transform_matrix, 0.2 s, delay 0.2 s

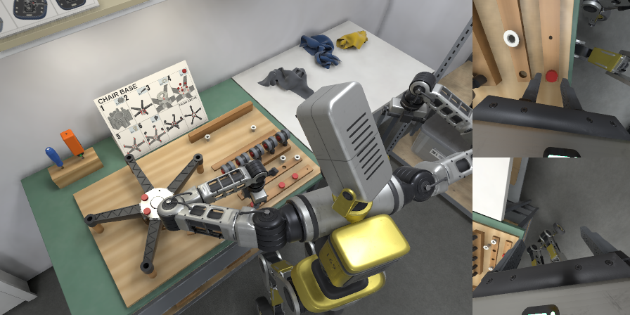R 300 -380 257, 0 0 -100, -57 -82 0, 110. L 273 173 69, 0 0 -100, -100 -6 0, 39. Base. Camera -231 401 1124, 55 -18 -81, -31 -95 -1
right matrix: 0.819 -0.574 -0.001 0.300 -0.574 -0.819 0.002 -0.380 -0.002 -0.001 -1.000 0.257; gripper: 0.110
left matrix: 0.056 -0.998 0.003 0.273 -0.998 -0.056 -0.004 0.173 0.004 -0.003 -1.000 0.069; gripper: 0.039
base: 0.000 0.000 0.000

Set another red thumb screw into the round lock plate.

left matrix: 0.056 -0.998 0.004 0.274 -0.998 -0.056 -0.004 0.173 0.004 -0.003 -1.000 0.051
